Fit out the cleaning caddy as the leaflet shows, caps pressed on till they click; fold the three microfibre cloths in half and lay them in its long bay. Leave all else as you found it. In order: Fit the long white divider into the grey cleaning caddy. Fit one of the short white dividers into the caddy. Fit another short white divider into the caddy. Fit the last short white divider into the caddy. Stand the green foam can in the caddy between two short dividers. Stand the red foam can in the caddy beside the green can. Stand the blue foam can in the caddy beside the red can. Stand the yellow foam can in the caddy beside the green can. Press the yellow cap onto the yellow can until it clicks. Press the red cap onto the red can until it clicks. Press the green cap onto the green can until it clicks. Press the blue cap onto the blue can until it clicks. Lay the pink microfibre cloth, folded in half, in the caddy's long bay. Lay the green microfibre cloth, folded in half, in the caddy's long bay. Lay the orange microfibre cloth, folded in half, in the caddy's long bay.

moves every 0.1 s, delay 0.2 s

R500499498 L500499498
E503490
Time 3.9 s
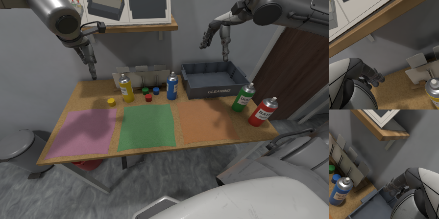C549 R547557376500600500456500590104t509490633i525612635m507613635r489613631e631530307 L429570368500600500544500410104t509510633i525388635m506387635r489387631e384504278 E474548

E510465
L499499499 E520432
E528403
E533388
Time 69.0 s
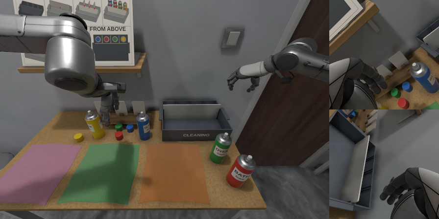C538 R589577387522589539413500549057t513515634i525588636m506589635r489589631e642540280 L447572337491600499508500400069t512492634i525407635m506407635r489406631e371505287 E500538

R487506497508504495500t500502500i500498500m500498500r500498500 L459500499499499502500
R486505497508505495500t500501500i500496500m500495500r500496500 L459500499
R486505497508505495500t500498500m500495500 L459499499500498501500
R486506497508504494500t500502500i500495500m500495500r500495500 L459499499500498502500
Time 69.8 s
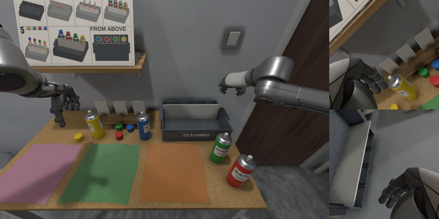C538 R579581386541574553420501560044t514521634i525580636m506581635r489580632e641548284 L413572337488599498512499401069t512492634i525407635m506407635r489406631e353514257 E500538

R493503498505503497500t500504500i500497500m500498500 L478500499
R495502498503502498500t501513497i499492498m500496499 L485499499500499501500
Rt500501500i500499500m500499500r500499500 L492498500
hold
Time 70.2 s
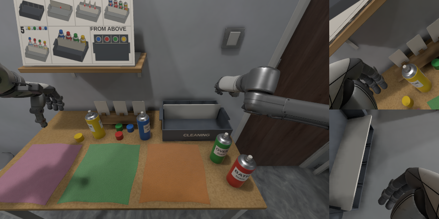C538 R575582386548567557424500565031t515529633i524574635m506577635r489577631e639553287 L401572337487599497513499401069t512492634i525407635m506407635r489406631e351517249 E500538

Rt499493502i501504501
hold
hold
hold
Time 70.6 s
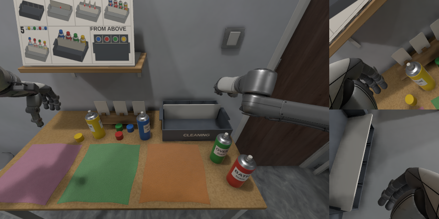C538 R575582386548567557424500565035t514525634i525576635m506577635r489577631e639553287 L400572337486599497514499401069t512492634i525407635m506407635r489406631e351517249 E500538

R501500499 L501500499
R502500499 L502500499
hold
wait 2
B500503500
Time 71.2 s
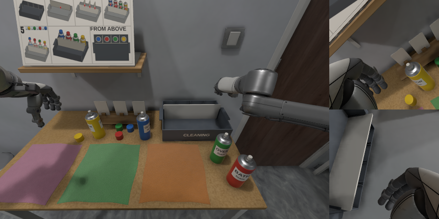C538 R575583386548567557424500564035t514525634i525576635m506577635r489577631e639553287 L401572337486599497514499401069t512492634i525407635m506407635r489406631e351517249 E500538

B500510500
B500521500
B500533500
B500543500
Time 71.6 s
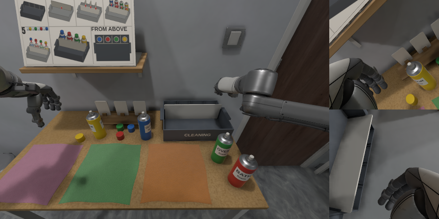C538 R575583386548567557424500564035t514525634i525576635m506577635r489577631e637553287 L400572337486599497514499401069t512492634i525407635m506407635r489406631e349517249 E500538

B500551500
B500557500
B500562500
B500565500
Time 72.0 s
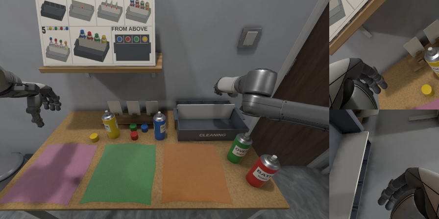C538 R575583386548567557424500564035t514525634i525576635m506577635r489577631e642553287 L400572337486599497514499401069t512492634i525407635m506407635r489406631e354517249 E500538

B500566500
B500564500
B500560500
B500555500
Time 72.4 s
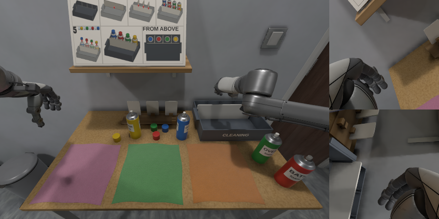C538 R575583386548567557424500565035t514525634i525576635m506577635r489577631e639553287 L401572337486599497514499401069t512492634i525407635m506407635r489406631e351517249 E500538

B500548500
B500539500
B500529500
B500518500
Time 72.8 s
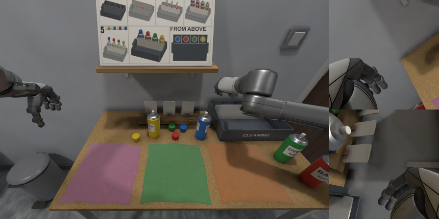C538 R576582386548567557424500565035t514525634i525576635m506577635r489577631e640553287 L401573337487599497514499401069t512492634i525407635m506407635r489406631e352517249 E500538

hold
hold
hold
hold
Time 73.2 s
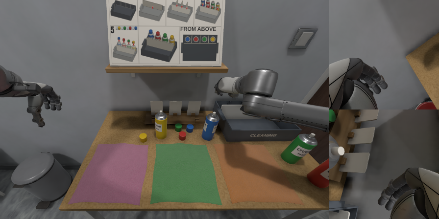C538 R576583386548567557424500565035t514525634i525576635m506577635r489577631e639553286 L401572337486599497514499401069t512492634i525407635m506407635r489406631e351516249 E500538

hold
R499499499 E497500
L501499499 E480500
E456500
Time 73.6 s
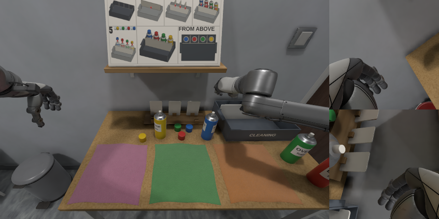C538 R574583386548567557423500564035t514525634i525576635m506577635r489577631e639553288 L400572336486599497515499401069t512492634i525407635m506407635r489406631e351517248 E500538

E440500
E445500
hold
hold
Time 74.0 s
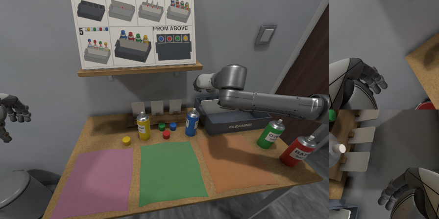C538 R541583398535567566412500547035t514525634i525576635m506577635r489577631e624553314 L380572314487599495534499406069t512492634i525407635m506407635r489406631e350517218 E488538

R501499499
hold
hold
hold
hold
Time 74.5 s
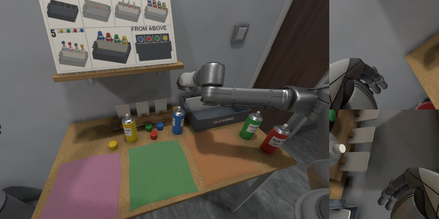C538 R531583400532567567409500542035t514525634i525576635m506577635r489577631e619553321 L375572308487599494539499408069t512492634i525407635m506407635r489406631e350517210 E485538

R497502499500502500500
R493505499500504500500
R488508500500505500500
R484512500500507500500
R482514500500508500500
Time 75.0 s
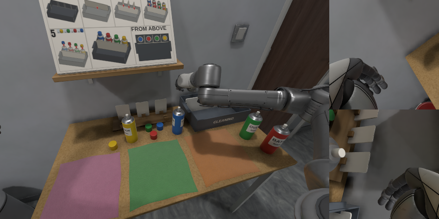C538 R528585400535567566412500547035t514525634i525576635m506577635r489577631e615556324 L375572308487599494539499408069t512492634i525407635m506407635r489406631e350517210 E485538

R482514500501509500500t500501500m500499500
R484513501501511500500
R487513501500512500500i500499500m500499500r500499500
R490512502500512500500t500501500m500499500
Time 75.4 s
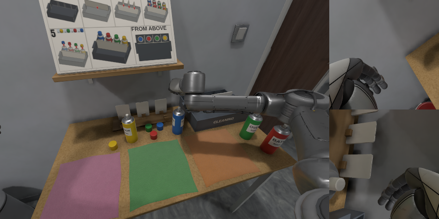C538 R521592401544567560419500559034t514526634i525576635m506576635r489577631e604564331 L376572308487599494539499408069t512492634i525407635m506407635r489406631e350516210 E485538

R493511503500513500500t500501500m500499500r500498500
R494511503500513499500t500504499i500499500r500499500
R493511503501513499500t500501500i500499500m500499500r500499500
R493510504501513500500t500503500i500498500
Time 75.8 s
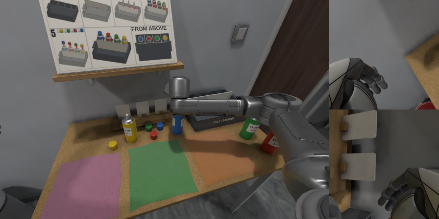C538 R518597402555567550432500574032t515527634i525575635m506575635r489575631e593569336 L376572307487599494539499408069t512492634i525407635m506407635r489406631e350516210 E485538

R494510505500513500500t500507499i499496500m500498500r500499500
R495508509500513500500t500501500i500499500m501500500e473504508
R496505513500513500500t500498500m500499500
R496503515501513500500
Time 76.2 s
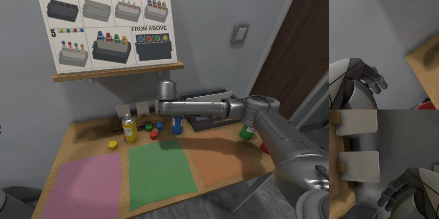C538 R515602406565567536451500587025t515531634i525572635m507574635r489574631e581573340 L376572307487599494539499408069t512492634i525407635m506407635r489406631e351516210 E485538

R496504516501512500500t500498500m500499500r500499500
R496504515500512500500
R496503513500511500500
R493503509501507500500
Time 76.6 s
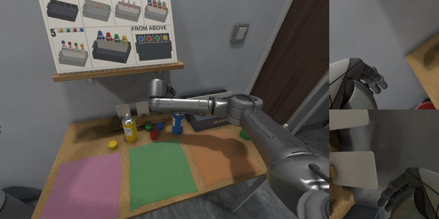C538 R514604411570567525467500594028t515528634i525573635m507573635r489573631e569574343 L376572307487599494539499408069t512492634i525407635m506407635r489406631e351516210 E485538

R490503504501504500500
R491503500
R493502498
R497501498
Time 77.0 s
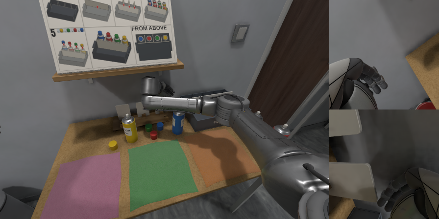C538 R510605414572567519474500597028t515529634i525573635m507573635r489573631e561574343 L376572307488599494539499408069t512492634i525407635m506407635r489406631e351516210 E485538

R499500499
hold
hold
R499500498
R495501498
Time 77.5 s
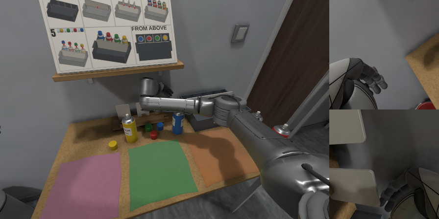C538 R509606413572567520474500597028t515528634i525573635m507573635r489573631e560575343 L376572307488599494539499408069t512492634i525407635m506407635r489406631e351516210 E485538

R491502497
R489502496500501500500
R486502495
R485502496t500501500i500498500m500499500r500498500
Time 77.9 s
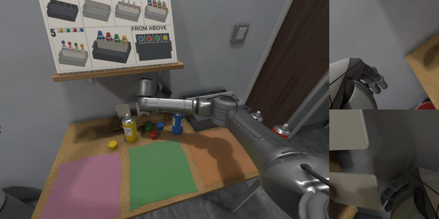C538 R505607413572567519474500597028t515528634i525573635m507573635r489573631e556576343 L376572307487599494539499408069t512492634i525407635m506407635r489406631e351516210 E485538

R487502496t500502500i500499500e485498500
R489501496t501509498i499495499m500498499r500498500
R492500497t500501500i500498500m500498500
R495500498t500504500i500497500r500499500
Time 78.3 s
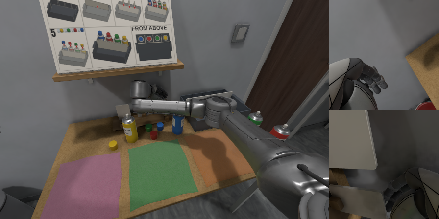C538 R499608411572567519475500597026t515530634i525572635m507572635r489571631e550576343 L376573307488599494539499408069t512492634i525407635m506407635r489406631e351516210 E485538

Rt500510497i499494498m500497499
R501500499t500498500i500501500m500501500
Rt500504499i500497500m500498500r500496500
Rt499493502i501503501m500501501r500499500
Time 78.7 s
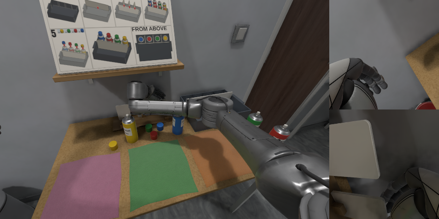C538 R497609411572567519475500597013t517538632i524566634m507569634r489570631e549576343 L376573307488599494539499408069t512492634i525407635m506407635r489406631e351516210 E485538

Rt500500502i500498501m500496501r500496500
Ri500497500m500496500r500496500
Rt500503501i500496500m500495500
Rt501510497i499494498m500497499
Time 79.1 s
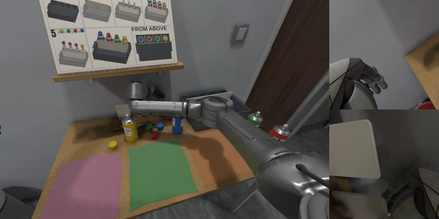C538 R497609411572567519475500597017t516534634i525567635m507568636r489567631e549576343 L376573307488599494539499408069t512492634i525407635m506407635r489406631e351517210 E485538

Rt502521493i499489497m500494498r500495500
Rt500502500i500499500m500498500r500497500
Rt499493502i501504501m500497501r500495500
Rt500503499i499498499m500499500r500498500
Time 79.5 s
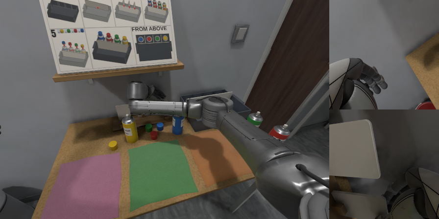C538 R497609411572567519475500597002t518544632i525561635m507563635r489561631e549576343 L376573307488599494539499408069t512492634i525407635m506407635r489406631e351517210 E485538

Rt502521492i498488496m499494497r500498500
Rt504534483i497480492m499491495r500498500
Rt503530484m499490495
Rt503529485i498481492
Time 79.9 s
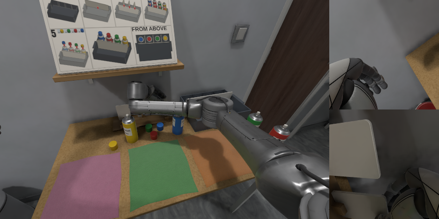C538 R497609411572567519475500597000t518545633i524561634m506561635r489559631e549576343 L376573307488599494539499408069t512492634i525407635m506407635r489406631e351516210 E485538

Rt503528485
Rt503528485
Rt503529485
R501499499t503529485
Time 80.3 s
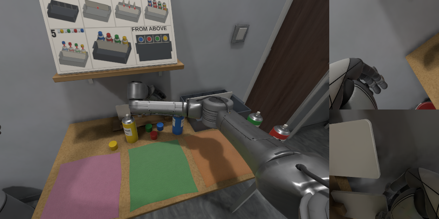C538 R497609411572567519475500597000t518545632i530559635m506561634r489557631e549576343 L376573307488599494539499408069t512492634i525407635m506407635r489406631e351517210 E485538

Rt503529485i491482491
Rt503529485
R501497499t504529484m500490495
R501494499t504530484i490481490
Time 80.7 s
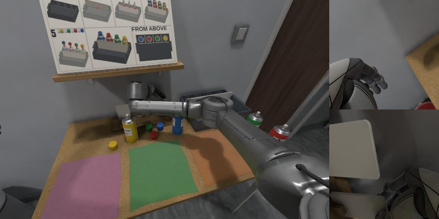C538 R497609411572567519475499597000t518545633i531558634m506561634r489557631e549576343 L376573307488599494539499408069t512492634i525407635m506407635r489406631e351516210 E485538

R502491499t504530484
R502489499t504529485
R502489500t504528485i500481491
R502489500t504528485
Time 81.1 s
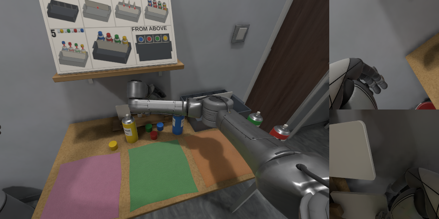C538 R497606411572567519475500597000t518545632i520560634m506561634r489557631e549575343 L376573307488599494539499408069t512492634i525407635m506407635r489406631e351516210 E485538

R501490499t503528485
R501492499t503528486
Rt502527486i501480491
Rt502527486
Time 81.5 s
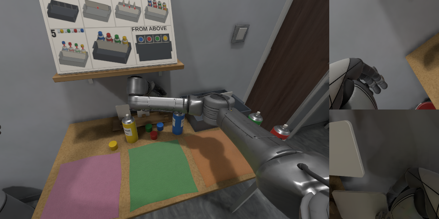C538 R497602411572567519475500597000t518546632i521561635m506561634r489557631e549573344 L376573307488599494539499408069t512492634i525407635m506407635r489406631e351517210 E485538

Rt502527486
Rt502528486m500488494
Rt502528486
R503499497500498500500t503528485i490483491
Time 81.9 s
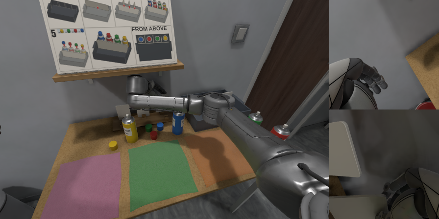C538 R497602411572567519475500597000t518545632i531557634m507563635r489557631e549573344 L376573307488599494539499408069t512492634i525407635m506407635r489406631e351516210 E485538

R506498495500496500500t503529485
R510498493501494501500t503529485i490483491
R513498491501491501500t504529485
R514498489500489501500t504529485i491482490
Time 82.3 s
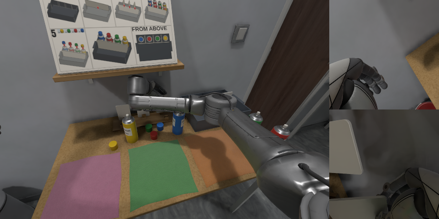C538 R499602410571567522471500596000t518545632i531557634m508563635r489557631e555573344 L376573307488599494539499408069t512492634i525407635m506407635r489406631e351516210 E485538

R515497489501489500500t504528485i496481490m499489495
R515498489501489500500t504528485e532498497
R515498489500488501500t504528485i496480490
R515498489500488501500t504528486i502481491m499492496
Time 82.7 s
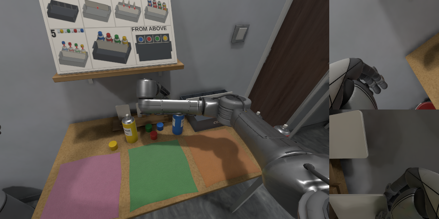C538 R504601406566567535455498589000t518545632i522560634m507561634r489557631e569574343 L376573307488599494539499408069t512492634i525407635m506407635r489406631e351517210 E485538

R515497489501488501500t503528486
R513494492501488501500t503528486i498480490
R511492494500488501500t503528485i491481490m498488494
R510490496500488501500t504529486
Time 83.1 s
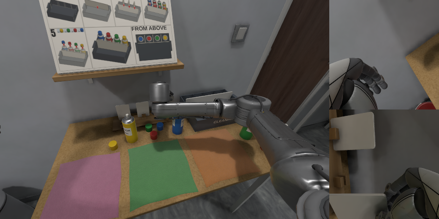C538 R509600402557567548439496579000t518545632i531557633m508563635r489557631e583572339 L376572307488599494539499408069t512492634i525407635m506407635r489406631e351517210 E485538

R510489497501488501500t504529486
R509488497501489501500t504529485
R509488497501489501500t504529485
R509489497501488501500t504529485i492480490
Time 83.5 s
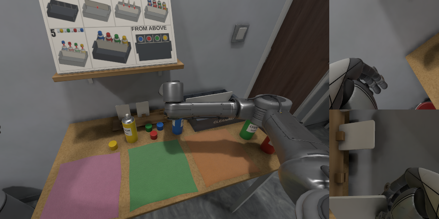C538 R513595401547567558426494567000t518545633i529558634m506562635r489557631e595569335 L376572307488599494539499408069t512492634i525407635m506407635r489406631e351517210 E485538

R509489497501488502500t505529485e526487488
R509489497501488502500t505529485
R510489498500488501500t505529485
R512489500500488501500t505529485
